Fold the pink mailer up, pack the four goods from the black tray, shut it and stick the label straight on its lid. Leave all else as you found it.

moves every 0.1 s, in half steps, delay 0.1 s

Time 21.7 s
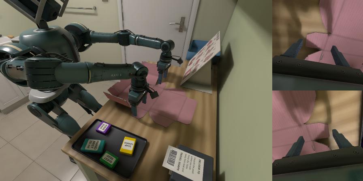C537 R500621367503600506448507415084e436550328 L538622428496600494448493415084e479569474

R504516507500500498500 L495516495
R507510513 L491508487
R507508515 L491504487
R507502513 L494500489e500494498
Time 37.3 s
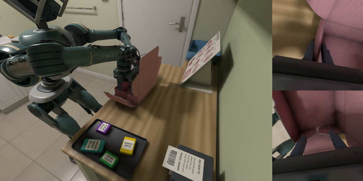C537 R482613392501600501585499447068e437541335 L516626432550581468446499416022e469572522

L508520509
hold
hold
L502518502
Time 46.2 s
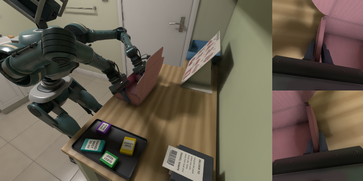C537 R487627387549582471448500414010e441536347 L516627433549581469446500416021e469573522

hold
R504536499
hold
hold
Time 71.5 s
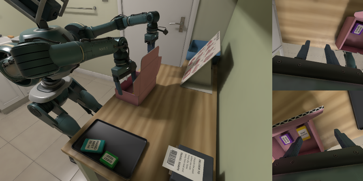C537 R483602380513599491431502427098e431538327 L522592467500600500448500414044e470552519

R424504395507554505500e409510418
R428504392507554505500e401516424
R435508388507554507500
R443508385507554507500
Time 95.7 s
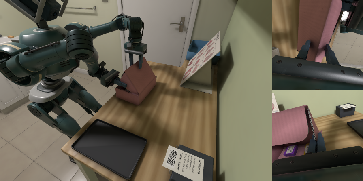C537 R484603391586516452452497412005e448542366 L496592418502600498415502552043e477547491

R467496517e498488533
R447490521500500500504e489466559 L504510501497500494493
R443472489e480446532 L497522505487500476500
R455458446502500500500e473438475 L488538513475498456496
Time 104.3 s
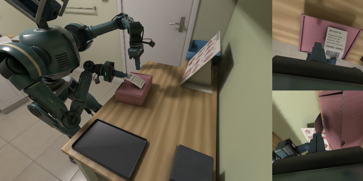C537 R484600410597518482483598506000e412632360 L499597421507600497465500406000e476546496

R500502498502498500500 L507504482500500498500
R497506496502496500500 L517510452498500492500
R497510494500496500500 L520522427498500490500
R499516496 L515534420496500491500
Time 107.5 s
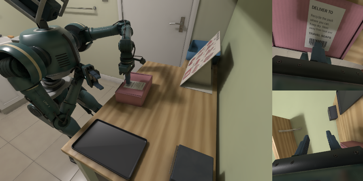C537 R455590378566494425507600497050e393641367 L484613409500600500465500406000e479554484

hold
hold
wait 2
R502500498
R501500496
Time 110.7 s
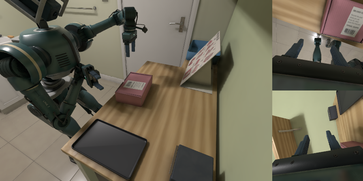C537 R455590377566494425507600497050e393641366 L488584448499600500465500406080e468544518

done
